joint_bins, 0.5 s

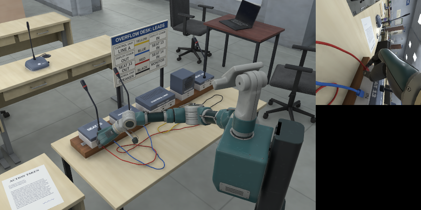R joints 59 33 -63 70 61 -38 -46, 740 -129 68, 55 -22 -81, 40 92 2, 4, tips 16 32 124, 16 57 126, 7 45 62, -10 43 56, -22 41 51. Torso joints 651. Base. Camera -28 891 1128, 34 -77 -55, -91 -41 0

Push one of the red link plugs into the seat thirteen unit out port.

131 125 129 117 138 129 115 0 128 131 126 129 124 125 128 128 128 128 128 128 128 128 128 128 128 128 128
